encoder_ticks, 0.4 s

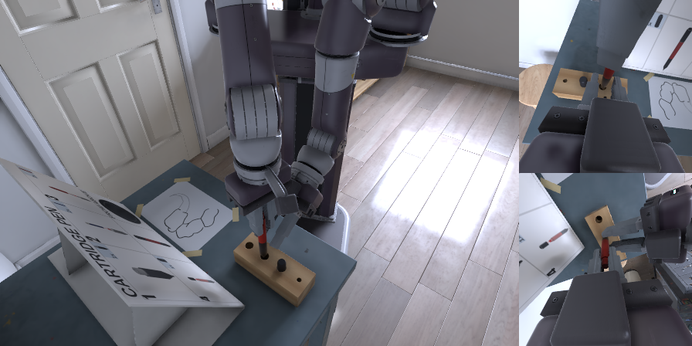R joints -23 46 28 66 0 40 151, 503 2 148, 0 0 -100, -80 60 0, 15. L joints -23 37 73 69 -1 -58 0, 487 8 86, 78 -34 -52, -40 -92 0, 26. Torso joints 792. Base. Camera 831 119 584, -70 -25 -67, -29 96 -5
1781,2574,2363,2794,2046,2506,3762,15,1789,2474,2879,2832,2040,1383,2048,26,792,0,0,2048

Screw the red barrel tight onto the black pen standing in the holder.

1782,2611,2367,2773,2046,2485,3761,8,1896,2308,2942,3010,1939,1344,2036,26,792,0,0,2048
